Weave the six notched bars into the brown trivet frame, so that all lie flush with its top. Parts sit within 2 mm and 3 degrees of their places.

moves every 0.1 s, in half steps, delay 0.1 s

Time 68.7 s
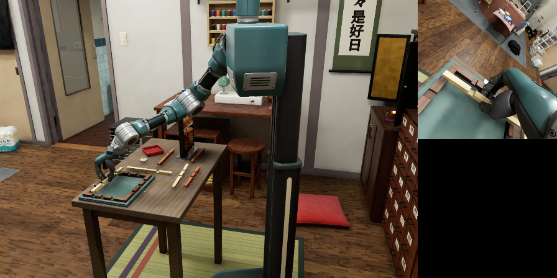C520 R395659563500600501404499527008t516534624i524557625m507556625r490543556l478542551e481594610

R503514499
R501512498
R501510498
hold
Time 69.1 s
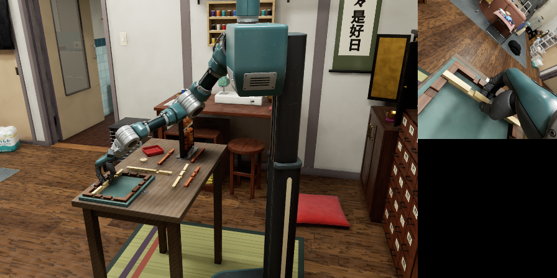C520 R395661563500600501404499527008t516534624i524557625m507556625r490543556l478542551e481594609

R503504499
hold
hold
hold
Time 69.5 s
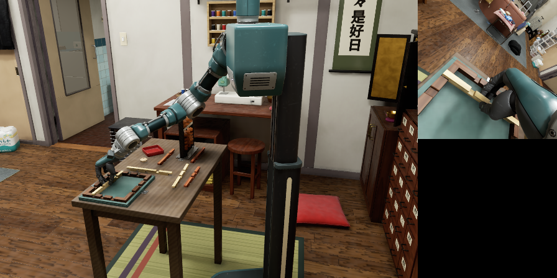C520 R395662563500600501404499527008t516534624i524557625m507556625r490543556l478542551e482594609

R502500496504500500500
R502502496507500499500
R502504496507500499500
R501506498
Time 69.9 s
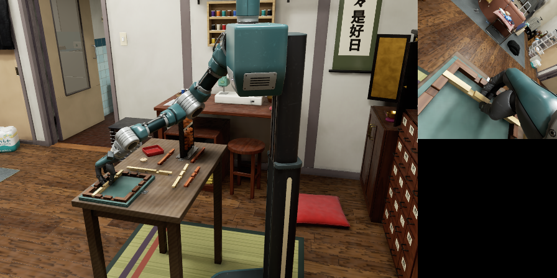C520 R395662563500600504404499527008t516534624i524557625m507556625r490543556l478542551e481595608

R501508498
R501508498
hold
R503502499
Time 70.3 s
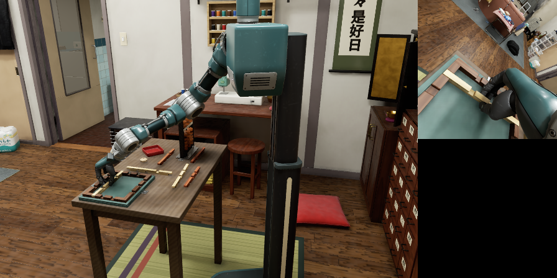C520 R395663563500600505404499527008t516534624i524557625m507556625r490543556l478542551e481595607

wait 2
R504502497t500506498i499498499m499497498
R504502497501500498500t500502500i500499500m500499500
Rt500499500i500501500m500501500
Rt500498500i500501500
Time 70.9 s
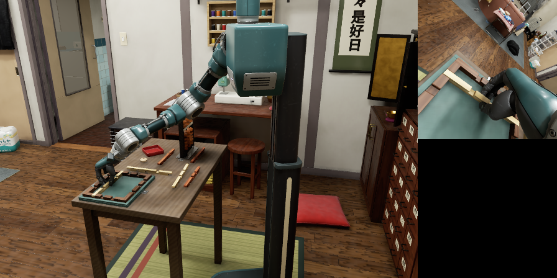C520 R395663563501600505404499527009t516533624i524558626m506557626r490543556l478542551e481595607

Rt500498500i500502500m500502500
Rt500498500i500503500m500503500
R503500499i500502500
R501494498t501500500m500503500
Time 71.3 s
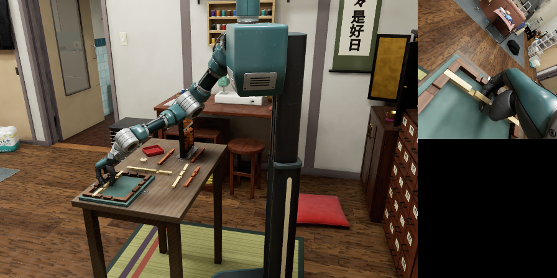C520 R395663563501600505404499527014t515531624i524560625m506558625r490543556l478542551e481595607

R501484498500498500500t500501500
R504468500499494497500t500501500i500501500m500502500
R507452504499486497500t500498500i500503500m500504500r500500503l500499501
R515438510500468496500i500504500m500504500r500497506l501498505e497468563
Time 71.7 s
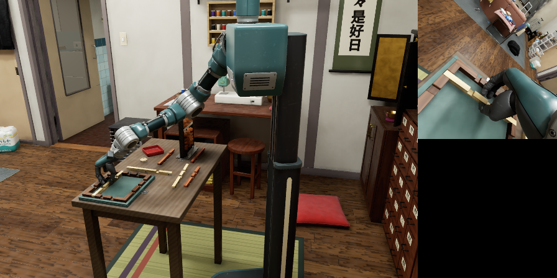C520 R396659563502600505403501524015t516531624i524561625m506561625r490543556l478542551e481593611

R528434515499448493500t499498500r500499504l500499504e501454586
R539440520499432497500r500497504l500500504e514444599
R547450522498424504500r500498503l501499504
R556462522498422513500r500499503
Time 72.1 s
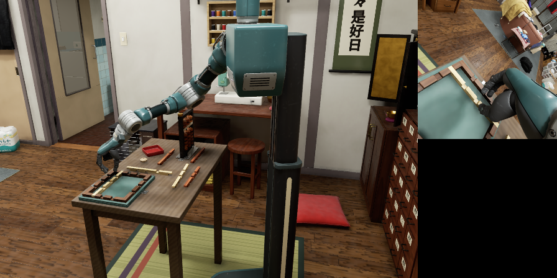C520 R401646567501600505401502486021t515529624i524565625m506565625r490540562l478540556e484583630

R561470522500420518500l501499503
R565480522502420523500r500501501
R566488520505420525500r500501501
R569494519507422522500
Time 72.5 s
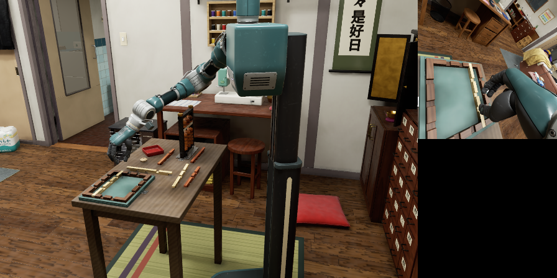C520 R413640572485599503424490435021t515529624i524565625m506565625r490540565l479539559e492570647

R569496519511424517500r500500501
R564500519512432511500
R562502516513438505500e481428520
R562504516515438501500
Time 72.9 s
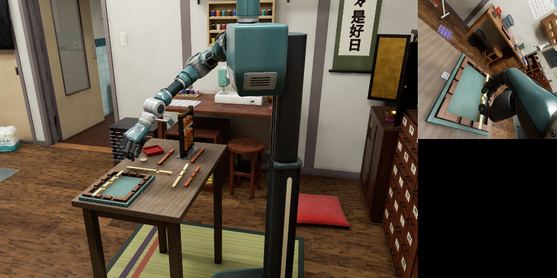C520 R426639575473596500467491406021t515529624i524565625m506565625r490540566l479539560e491554654

R570506513517432497500
R580508511517426497500
R584510511519424498500
R588514513521422499500
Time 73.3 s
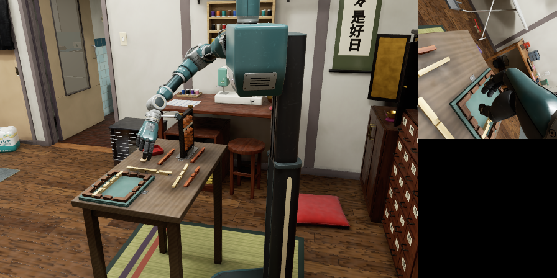C520 R440640579474596498516502401021t515529624i524565625m506565625r490540566l479539560e491550656

R592518513521420498500
R595520512520420492500e488500494
R596524511520420483500e474508485
R594528510517424475500e464514477
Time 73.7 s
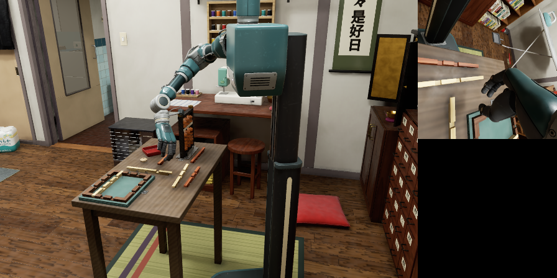C520 R459643582478597497566513426021t515529624i524565625m506565625r490540566l479539560e489551655

R596536506513430471500
R590544503508440471500
R576548501506456479500
R553546498504474488500
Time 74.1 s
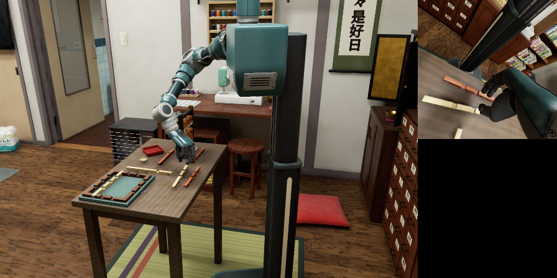C520 R478650583497600498593502464021t515529624i524565625m506565625r490540566l479539560e483557648

R528536498502488496500
R510526498
R503518499
R503512499
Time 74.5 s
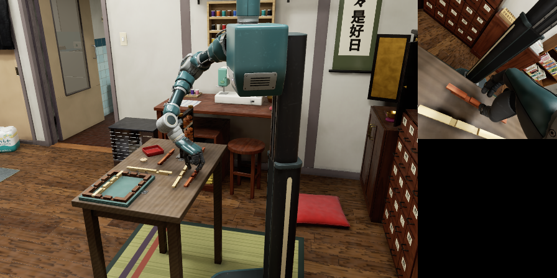C520 R483657583500600499596500472021t515529624i524565625m506565625r490540566l479539560e482561646

hold
R501502498
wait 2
R500506500
R497512501
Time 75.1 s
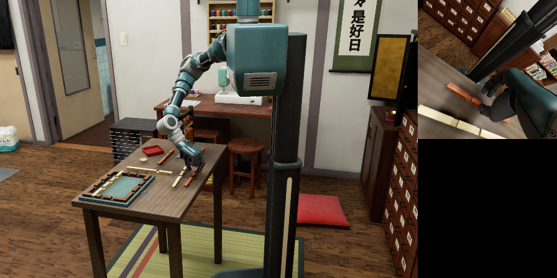C520 R483658583500600499596500472021t515529624i524565625m506565625r490540566l479539560e482561646

R497518501
R499522502
R502524501
R503524499t500503500i500497500m500498500
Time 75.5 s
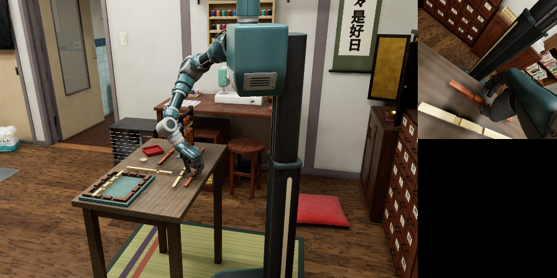C520 R482662584500600499596499472021t515529624i524565625m506565625r490540566l479539560e482563644

R501518498t500505500i500495500m500495500
R501512498t500505500i500495500
R501506498t500505500i500494500m500495500
Rt500504500i500494500m500495500
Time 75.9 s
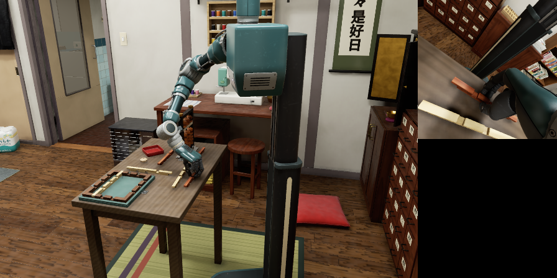C520 R482665584500600499596499472012t515534624i524560626m506560625r490540566l479539560e481565643

Rt500500499i500499500m500495500
Rt500504499i499498499m500499499
R501496498t501509497i499496498m500499498r500501498l500501498
R501486498t501511497m500498498r500500497l501500497
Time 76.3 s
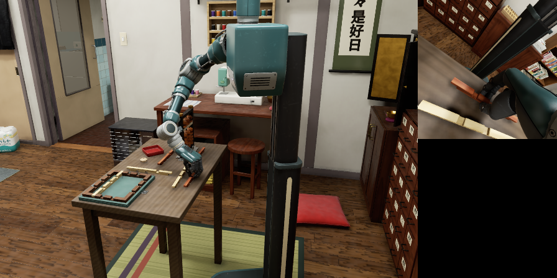C520 R482665584500600499596500472009t515534625i524558626m507558625r490540566l479539560e481565644

R501468498r500500497l501500497
R504454497m499496499r500500497l501500497e502468519
R504454497i499495499r500500497
R503462499r500500497l500500498
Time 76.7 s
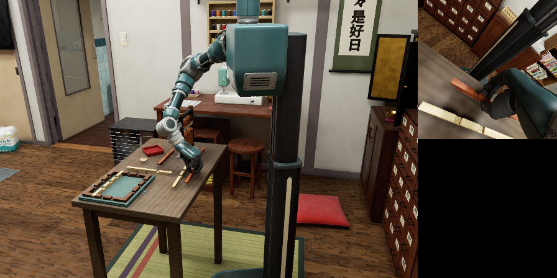C520 R482657584500600499596500472008t515535624i524558625m506559625r490540562l479539556e482560646

R501480498m500496498r500500497l500500498
R501494498
Rr500501497l500501498
hold
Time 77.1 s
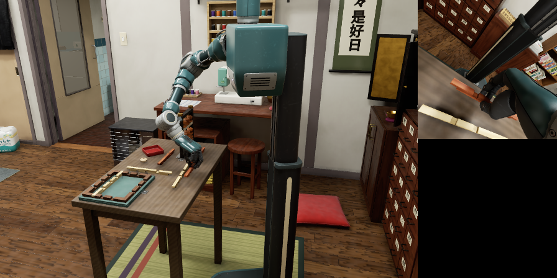C520 R482654584500600499596500472008t515535624i524558626m506558625r490540559l479540553e482558647

hold
Rr500501499l500501499
hold
hold
Ri499495498r499501499l500501499
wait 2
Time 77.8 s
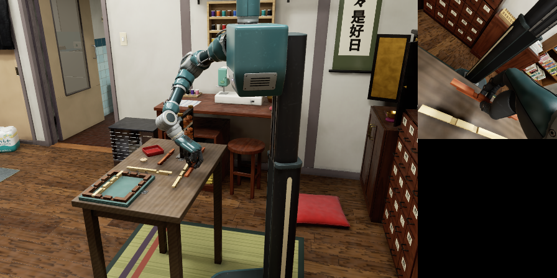C520 R482654584500600499596500472008t515535624i524557626m506558625r490542556l478542551e482558647

R488496496499508506500
R472488493500520513500
R449474490497538528500
R429464489493552539500
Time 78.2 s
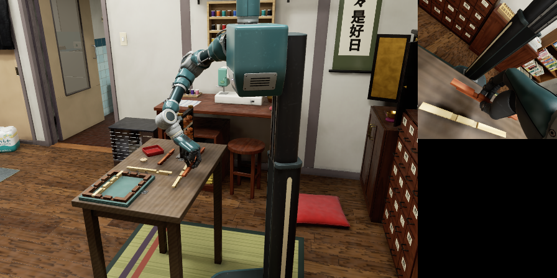C520 R478652583494600499593505463008t515535624i524557626m506558625r490542556l478542551e485556650

R412458487488562541500
R403460484483568534500
R392466483477572522500
R386474482474572511500
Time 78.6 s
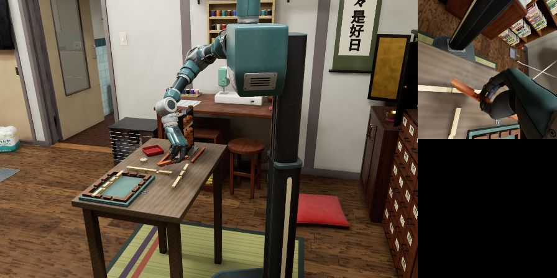C520 R459643580469595499564520426008t515535624i524557626m506558625r490542556l478542551e492550656

R381484482472574502500e488500494
R379496481474574494500
R381512482480572478500
R389532484484568465500
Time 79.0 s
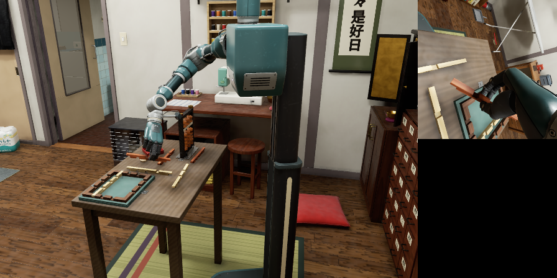C520 R434641577470595499518504402008t515535624i524557626m506558625r490542556l478542551e486553652

R404546487488562458500
R422552489493556461500
R451548495497542471500
R476540499499526484500
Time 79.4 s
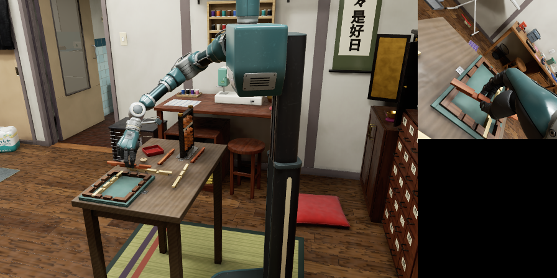C520 R416650574498600499475498403008t515535624i524557626m506558625r490542556l478542551e476562641

R496532500501512494500
R501524498e494506490
R501516498
R501510498
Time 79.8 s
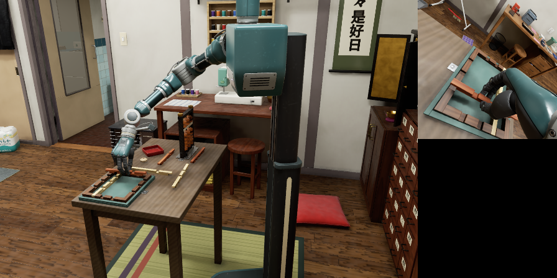C520 R415656575503600499468500405008t515535624i524557626m506558625r490542556l478542551e474564638

hold
Rt502508498r500501500
hold
hold
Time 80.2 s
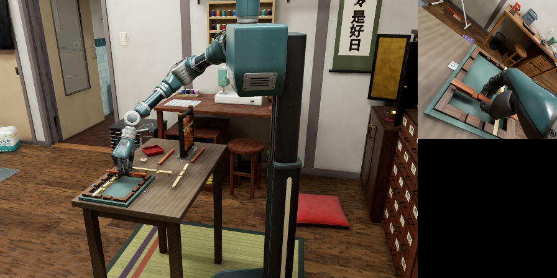C520 R414657575503600499468500405008t515535624i524557626m506558625r490543556l478542551e474564638

hold
R501500498
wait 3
R499502497499500502500
R500504496500500504500
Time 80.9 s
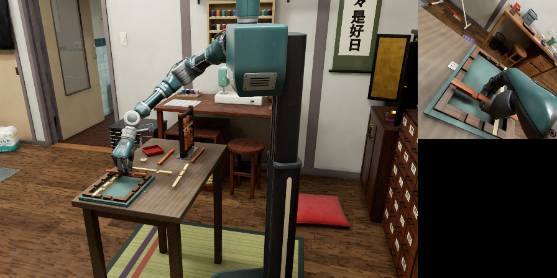C520 R414657574502600499468499405008t515535624i524557626m506558625r490543556l478542551e474565638

R500508496
R500512496501500503500
R499514497
R501514498
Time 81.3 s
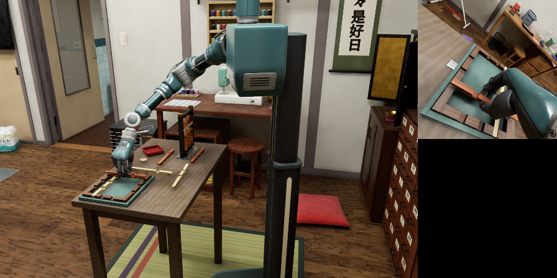C520 R413659574500600499468499405008t515535624i524557626m506558625r490543556l478542551e474566637

R503512499
R503512499
R503510499
R503508499
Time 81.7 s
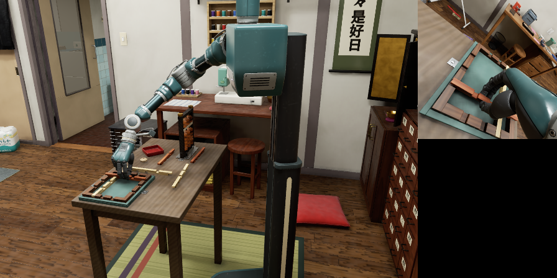C520 R413661574500600499468499405008t515535624i524557626m506558625r490543556l478542551e475568636

hold
R501502498
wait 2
R501504498
R501506498498500499500
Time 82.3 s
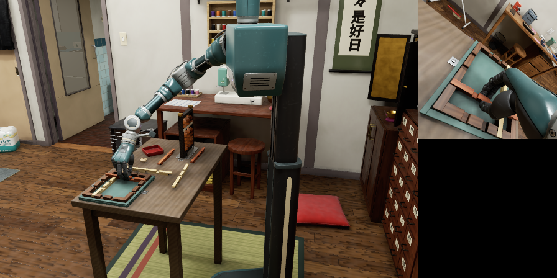C520 R413662574500600499468499405008t515535624i524557626m506558625r490543556l478542551e475568635

R502508496499500497500
R501508498499500497500t501507498i499497499m500498499
Rt500502500i500499500m500499500
R503504499t500499500i500501500m500501500
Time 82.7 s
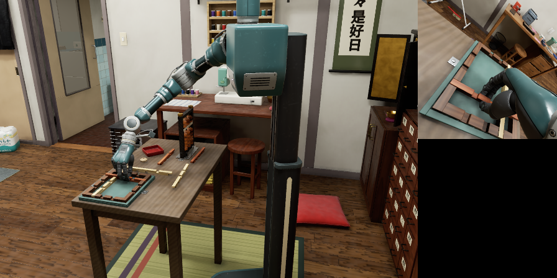C520 R413663574502600498468498405008t515534624i524557625m506558625r490543556l478542551e475569635

Rt500499500i500502500m500502500
R503500499t500499500i500502500m500502500
Rt500498500i500503500m500503500
Rt500497500i500503500
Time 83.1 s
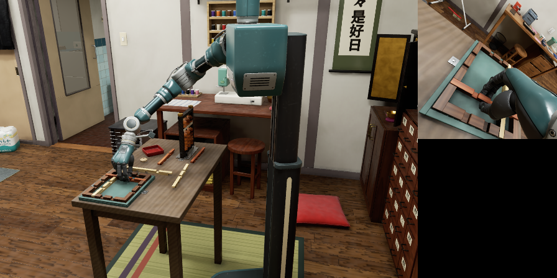C520 R413663574502600498468499405012t515533625i524559626m507560625r490543556l478542551e475569635

Ri500504500m500502500r500499502l500499501
Rr500498504l500499503
R503496499i500501500r500499503l500499504
R504488497m500501501r500499506l501498506
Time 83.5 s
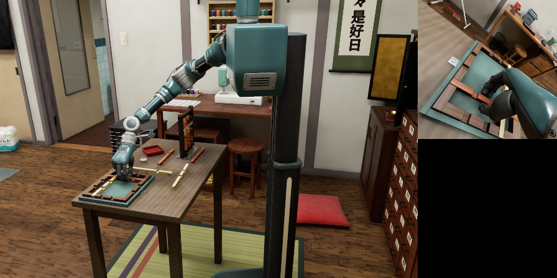C520 R413663574502600498468499405018t515530625i524563626m507562625r490541559l478541553e475569635

R507474499502494501500t500499500i500501500m500502501
R513464502502488505500m500502500r500499505l501500502
R531462505501472516500r500500502l500500502
R555470510502456530500r500500502e536474548
